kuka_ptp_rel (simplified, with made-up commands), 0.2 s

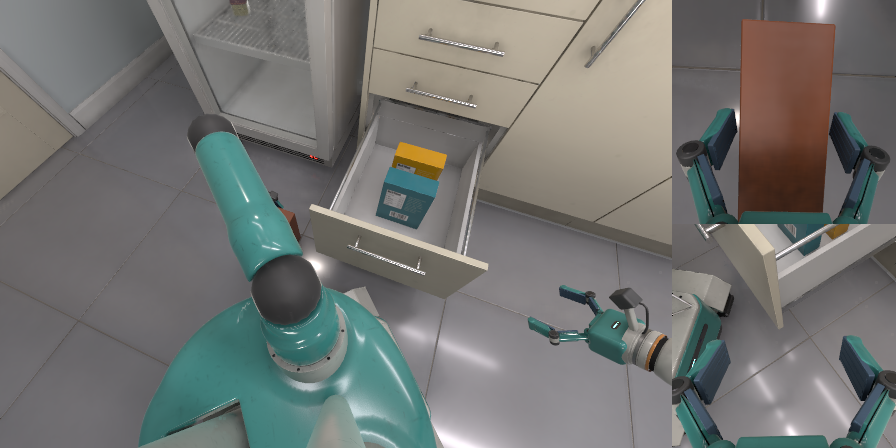R joints -3 51 85 33 58 62, 527 -3 454, -17 72 -67, 98 22 -1, 96. L joints 97 58 80 26 47 17, 76 592 169, 32 -32 -89, -70 -71 0, 84. Torso joints 77. Camera 86 59 1034, 19 43 -88, 92 -40 0

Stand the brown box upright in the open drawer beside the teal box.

L: PTP_REL {A1 -0.01, A2 -0.02, A3 -0.03, A4 -0.03, A5 0.06, A6 0.05}
L: GRIP(56.5)
